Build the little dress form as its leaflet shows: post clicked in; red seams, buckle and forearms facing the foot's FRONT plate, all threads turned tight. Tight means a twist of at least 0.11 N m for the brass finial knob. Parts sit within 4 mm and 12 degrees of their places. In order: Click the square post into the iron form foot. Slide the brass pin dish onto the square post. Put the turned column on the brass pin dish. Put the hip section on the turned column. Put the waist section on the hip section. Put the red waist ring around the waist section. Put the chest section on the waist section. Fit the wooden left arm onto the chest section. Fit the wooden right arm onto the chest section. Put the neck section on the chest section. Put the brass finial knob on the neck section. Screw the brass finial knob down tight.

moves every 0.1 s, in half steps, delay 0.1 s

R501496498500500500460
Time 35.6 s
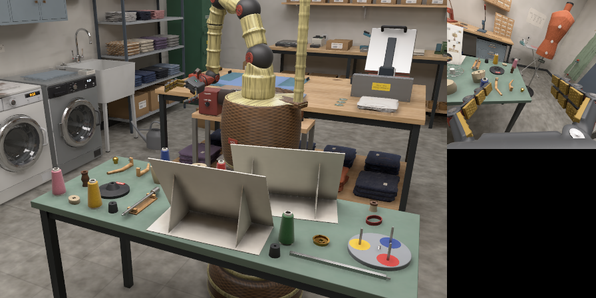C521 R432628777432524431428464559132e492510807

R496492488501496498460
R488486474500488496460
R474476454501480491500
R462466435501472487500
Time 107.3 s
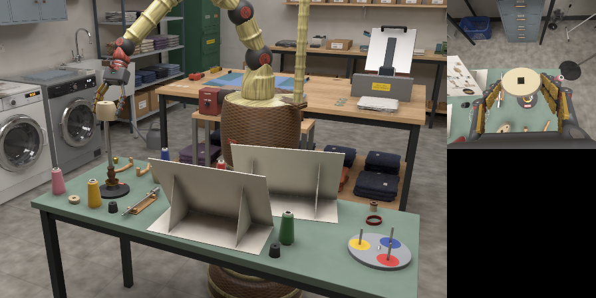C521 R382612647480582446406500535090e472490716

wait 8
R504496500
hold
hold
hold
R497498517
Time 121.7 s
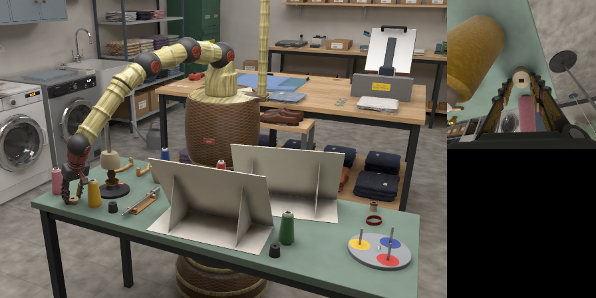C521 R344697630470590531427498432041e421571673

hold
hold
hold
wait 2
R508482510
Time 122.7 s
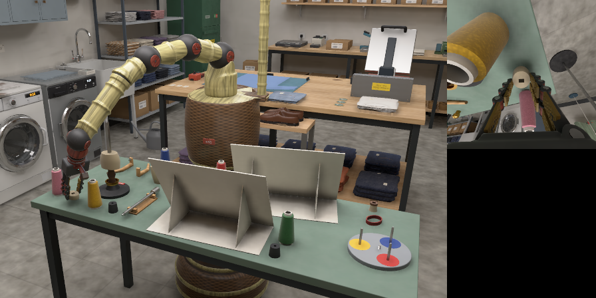C521 R345690631470590531427500432040e421564674

R503390502
R507386504
R512388507
R519388511500496500500
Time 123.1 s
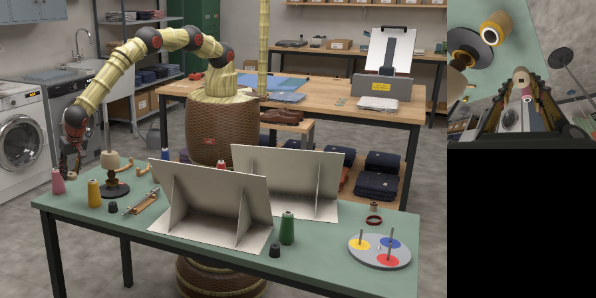C521 R345668631470590531427499432040e424545676

R526390516500490500500
R531390519501486498500
R534392521501486498500
R536394522501486498500
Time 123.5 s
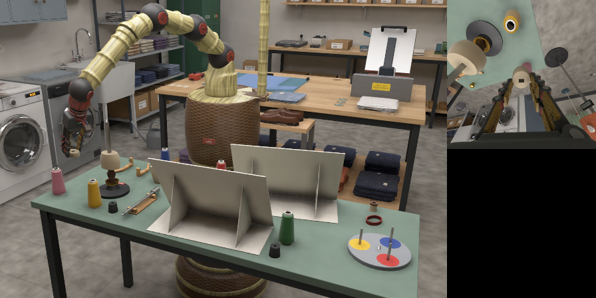C521 R350645634468590528432499427040e430524682

R541398525503486499500
R545402530503482499500
R550406533500480500500
R559418538500476500500
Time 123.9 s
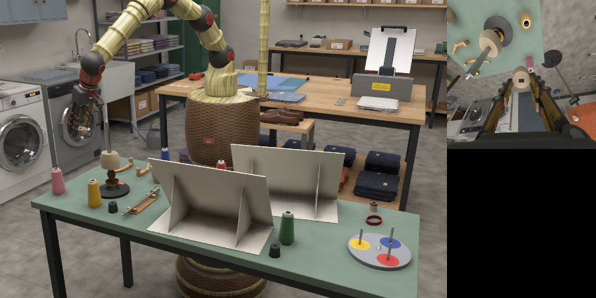C521 R358623639464590524442499419040e440503692

R566434542501474498500
R560460539501476498500
R548482532501480498500
R531500522503486499500
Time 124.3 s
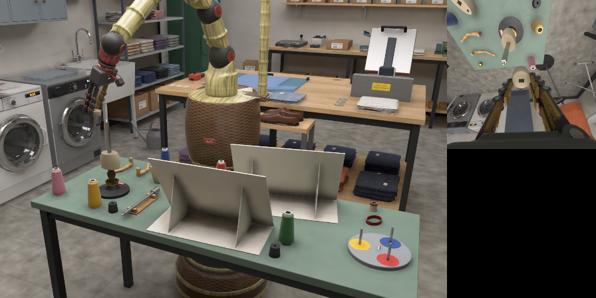C521 R371609647460590516458498409040e452487705

R517508510
R507514504500498500500
R502514504
R502506504
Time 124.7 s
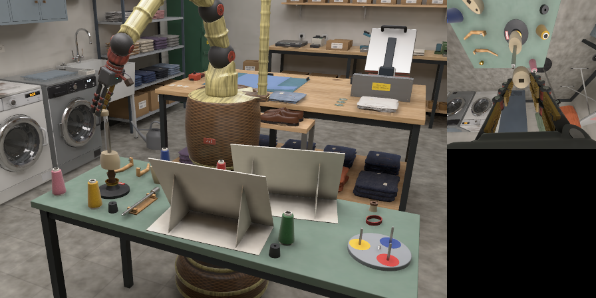C521 R375611650459590514464499407040e455485707

hold
hold
R503496502
hold
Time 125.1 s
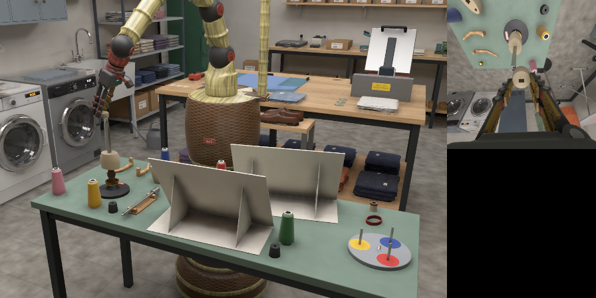C521 R375613650459590514464498407040e455485707

hold
hold
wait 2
R509498512
R515502521
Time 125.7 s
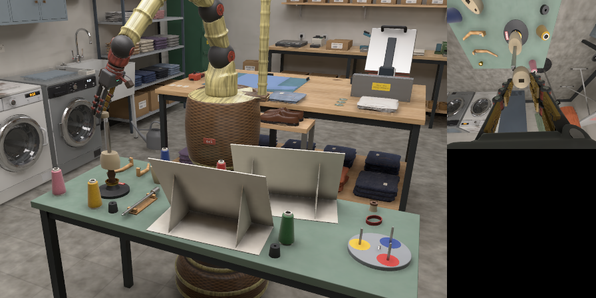C521 R375613650459590514464498407040e455486707

R515502521
R513502517500498500500
R508504510
R506508506
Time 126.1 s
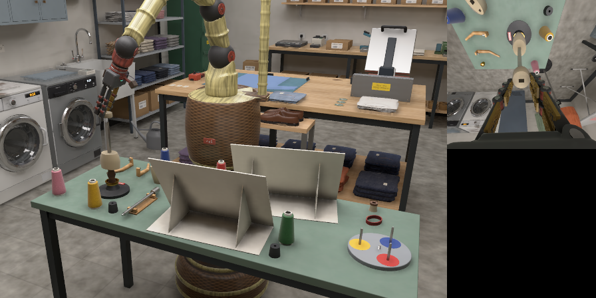C521 R378614654458590513465498406040e456484709

R502512504
R501512503
R502512501
R503510502
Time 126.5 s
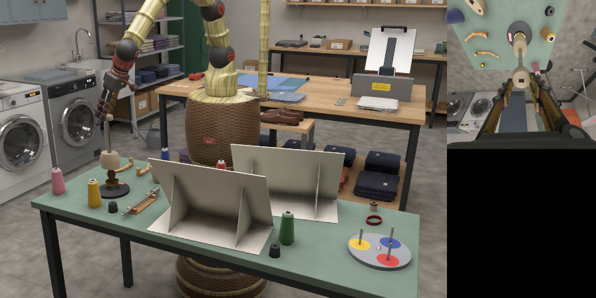C521 R378617654459590514465498406040e455485708

R503508502
R503506502
R503504502
R503504502
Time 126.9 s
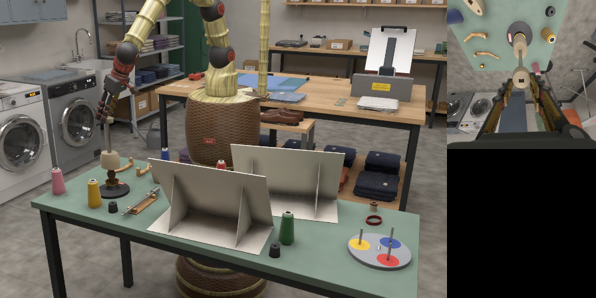C521 R378619654459590514465498406040e455486707

R502504501
R501502503
R501500503
hold
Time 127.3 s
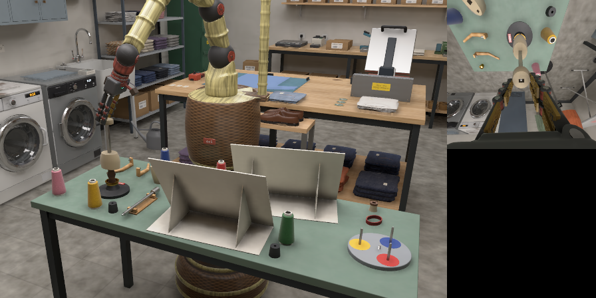C521 R378621654459590514465498406040e454487707

hold
R503496502
R503500502
R503516502
R502534501
R502552501
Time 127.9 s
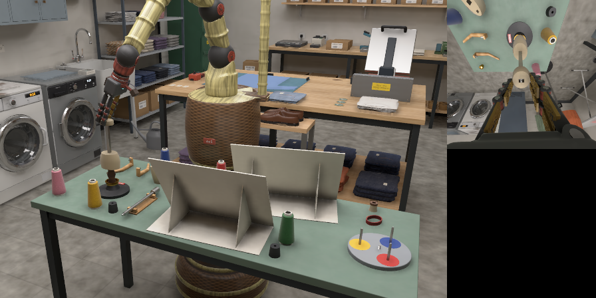C521 R378623654459590514465498406040e454488706

R502562501
R501566503
R502564501
R503564502
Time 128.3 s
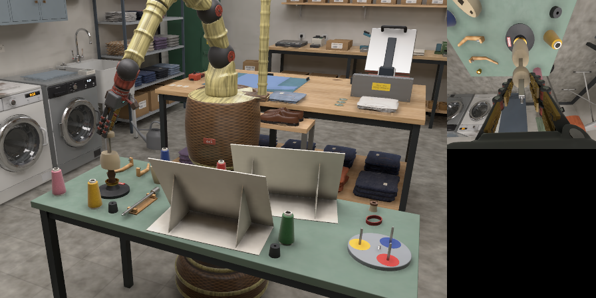C521 R378636654459590514465499406040e449495700

R502558501
R501542503
R502522504
R503512502
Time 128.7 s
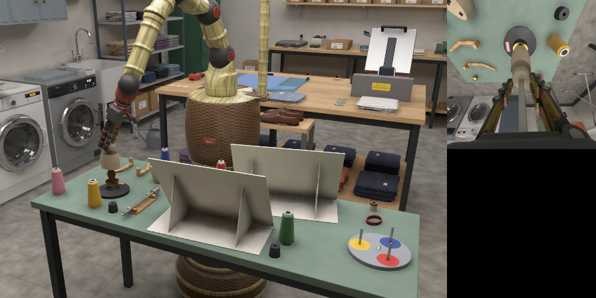C521 R378649654459590514465499406040e446503696

R502510501
R502504501
R502500501500500500522
hold
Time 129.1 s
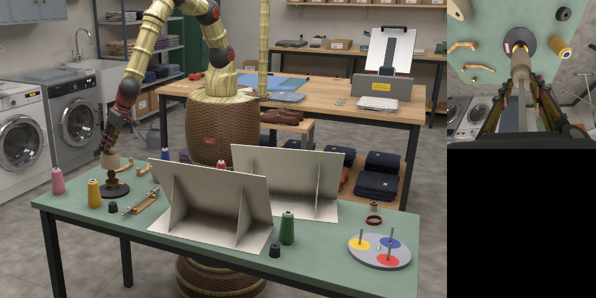C521 R378652654459590514465498406040e445505695

Re491496488
hold
R502496504
hold
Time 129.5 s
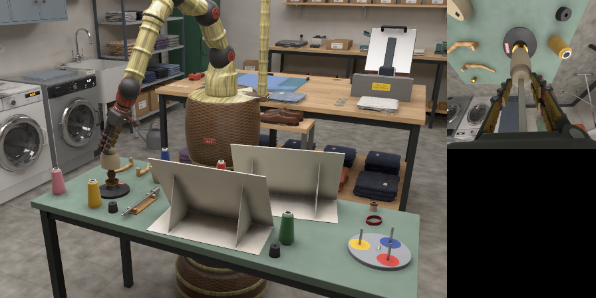C521 R378652654459590514465498406049e444504694

hold
hold
hold
hold
R511478497
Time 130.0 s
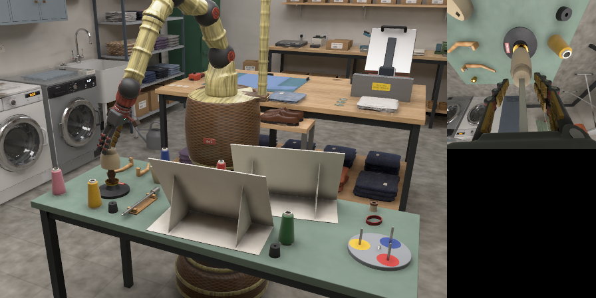C521 R378652654459590514465498406062e445504694

R522456495
R530434493
R535426493
R530436493
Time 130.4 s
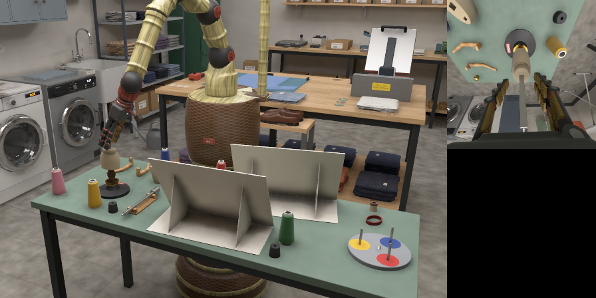C521 R382644653459590513465498406062e449499697

R522454495
R512476496
hold
R501498503
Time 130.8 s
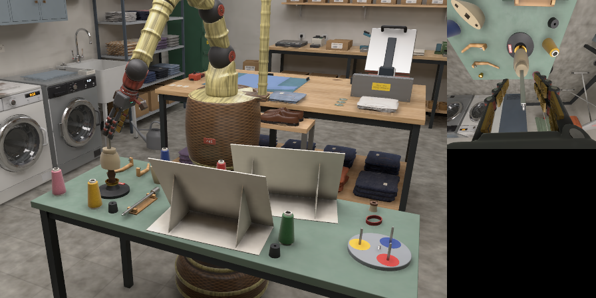C521 R387634652459590513465498406062e454492700

hold
hold
hold
hold
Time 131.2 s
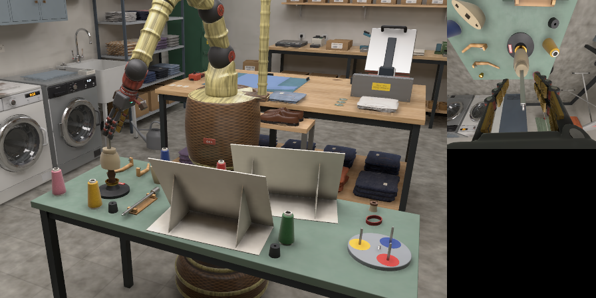C521 R386634652459590514465498406063e454492700

R501496503
hold
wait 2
B501504500
B503516500
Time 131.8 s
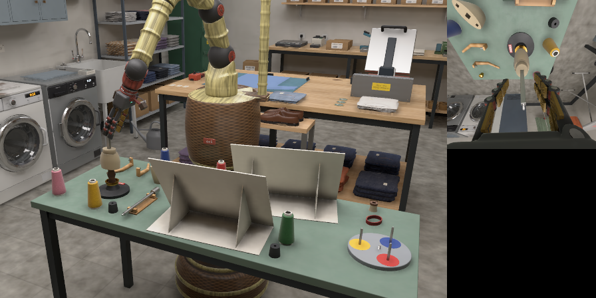C521 R386634652459590514465498406063e454492700

B505532500
B506543500
B507546501
B506541501
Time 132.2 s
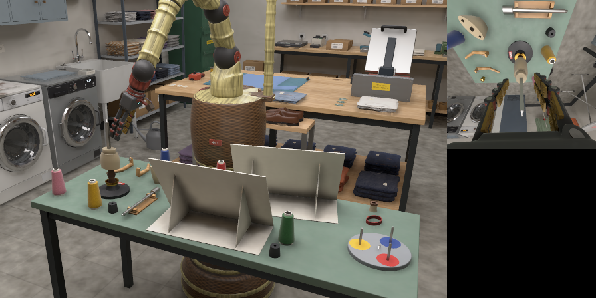C521 R397634646459590514465498406063e466492694

B504528500
B502512500
hold
hold
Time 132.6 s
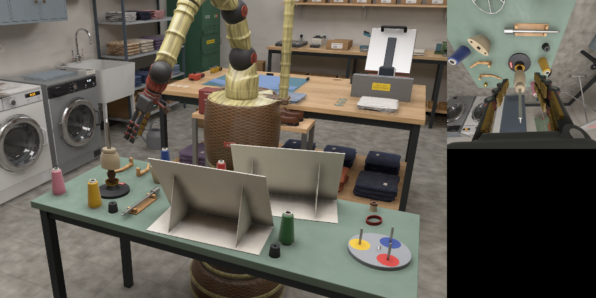C521 R410634640458590514465498406062e476492689

hold
hold
R522492483497500498533
R536488468493502496500
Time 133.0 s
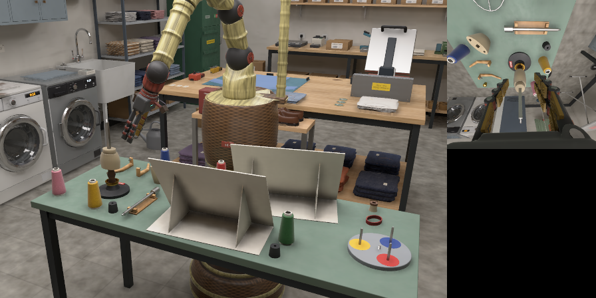C521 R408634641459590514465498406062e476492689

R555484449489502491500
R571480433486502489500
R578478426484502488500
R583478426485502486500
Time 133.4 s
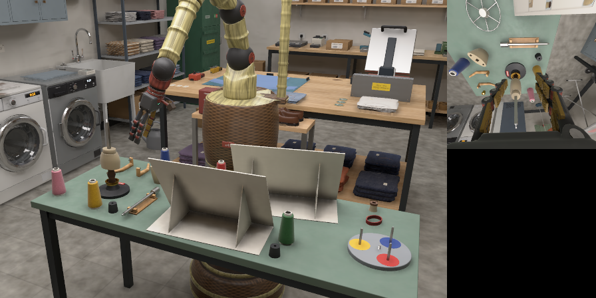C521 R419631630464593507464493407073e481490688

R584480427485502486500
R583480429483502485500
R584482432483504485500
R587482434483504485500
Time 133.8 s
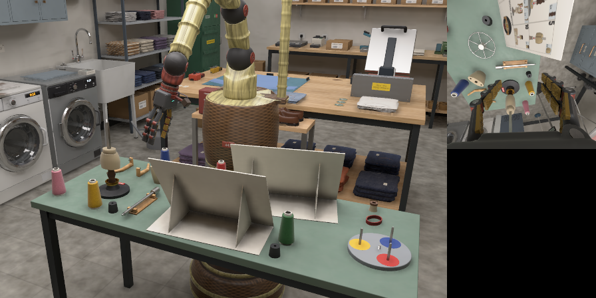C521 R438627613473596497461486409096e488489686

R591486439485502486500
R594488442485502486500
R598488447486504484500
R599488450489506484500
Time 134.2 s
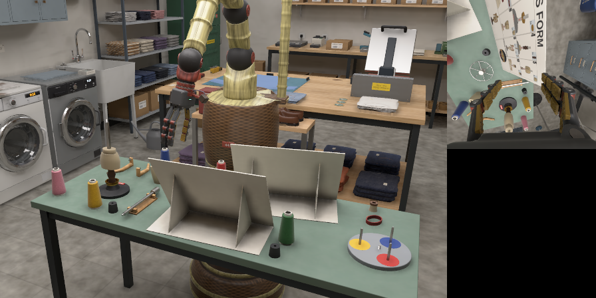C521 R457625599482597487458480412096e495488684

R599492453489504484500
R600494456489504484500
R603496462489504484500
R605496466488504485500
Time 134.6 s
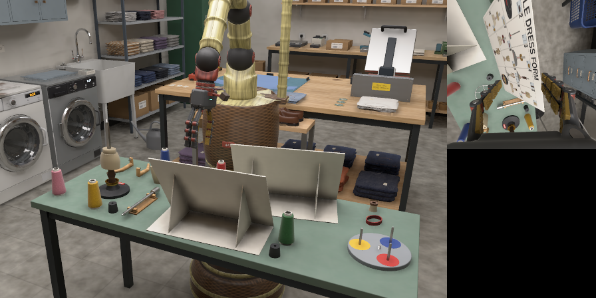C521 R479623588491598480452478415096e502488682

R605498470488504485500
R607500474489504484500
R607502479491506485500
R608504484492506486500
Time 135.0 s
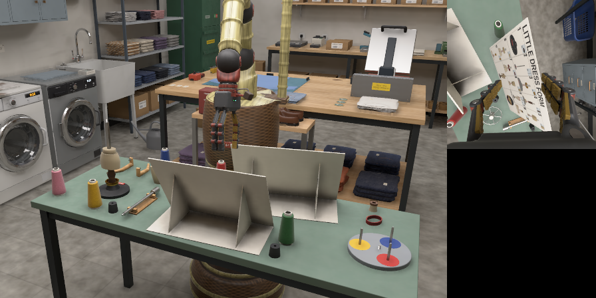C521 R503623580500596472447476419095e510488680

R609506487493506484500
R608506491493506484500
R608506496495506485500
R610508500494504487500
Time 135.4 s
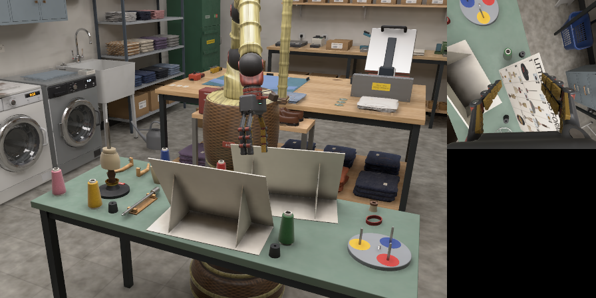C521 R527625576508594467441478423096e518490679

R611510502494504487500
R609510506495506485500
R609512510495506485500
R608514515495506485500
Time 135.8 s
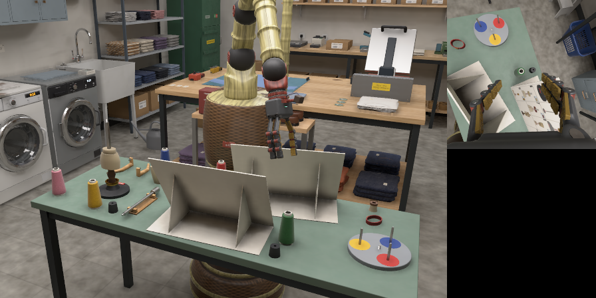C521 R552628576515592463435481426096e527492678

R608514519495506485500
R606514522496506488500
R605518527497506489500
R604520529498506487500
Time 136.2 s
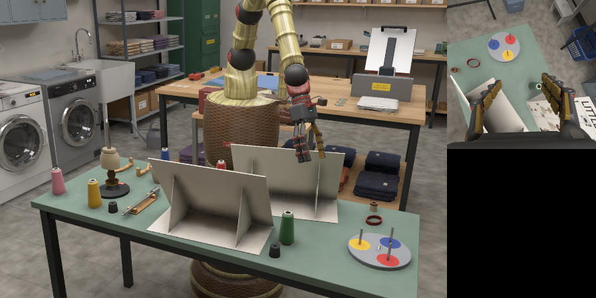C521 R575631579522589459430485430095e538494678

R602518532498508487500
R602518536500508488500
R603520539500506488500
R602522541498506487500
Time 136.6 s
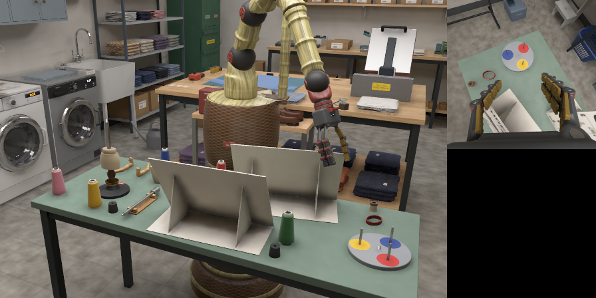C521 R598636586526587458425490434096e549497679

R599522542497506489500
R597524541499506490500
R592540537500506488500
R581558533500506488500
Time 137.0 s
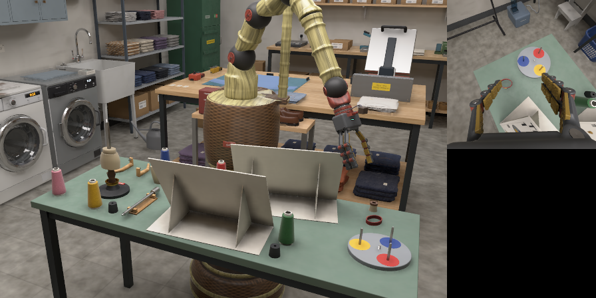C521 R620642594531584456422496438095e561502680

R554578526500504493500
R533592515
R514604508
R501606505
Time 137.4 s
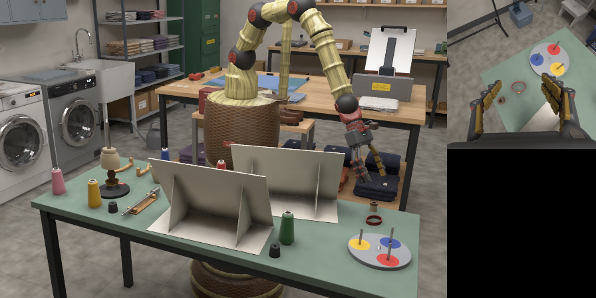C521 R634660599533583455419500441095e570518680

R497600505
R495588504
R495564504
R493542503498500499500
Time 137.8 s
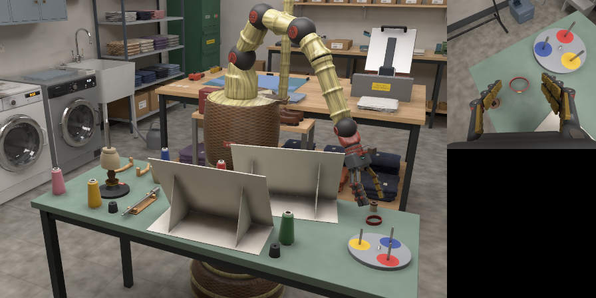C521 R635682599533583455420500441096e571540680

R496516502
hold
R496498502
hold
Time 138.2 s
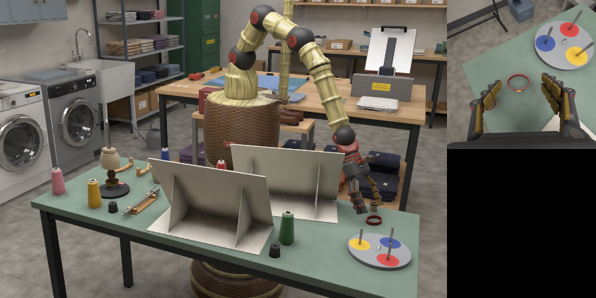C521 R635688600533583454420500441095e571546681

hold
hold
hold
R503506502
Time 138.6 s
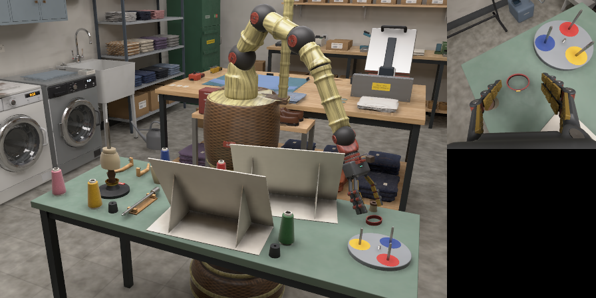C521 R634688600533583454419499441096e571546680

R509516501
R513526498498500496500
R514528497
R513524498
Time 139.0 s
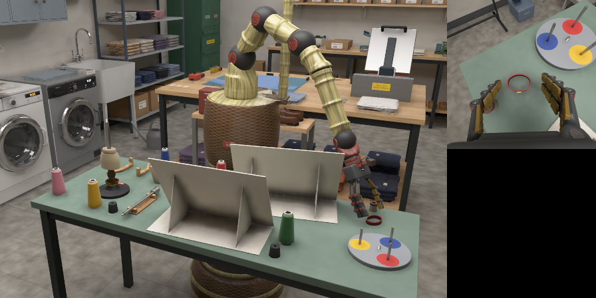C521 R636692599534582454419500441095e572551680

R510516499499498497500
hold
R498498503
hold
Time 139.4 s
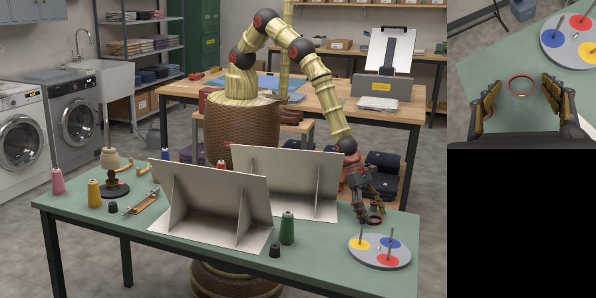C521 R638697598535582454420501440096e572557680

R498496503500500500462
hold
hold
hold
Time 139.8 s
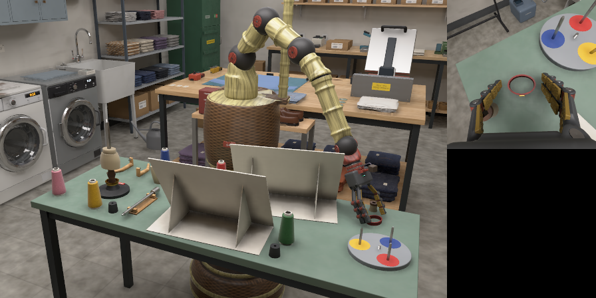C521 R639697598535582454420501440095e572557680

R496496502
hold
hold
hold
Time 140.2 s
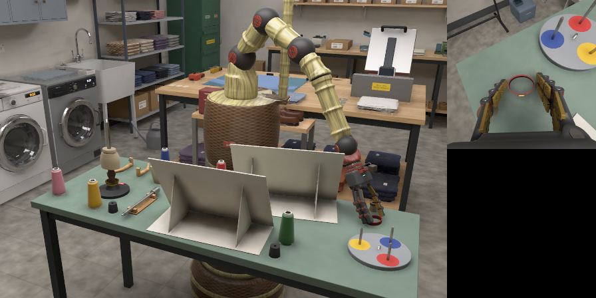C521 R638697598535582454420500440069e572557680

hold
hold
hold
hold
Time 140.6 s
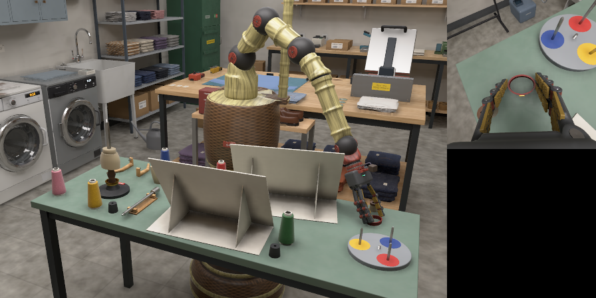C521 R639696598535582454420501440068e572557680

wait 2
R498478503
R498452503
R499426502
R496412502
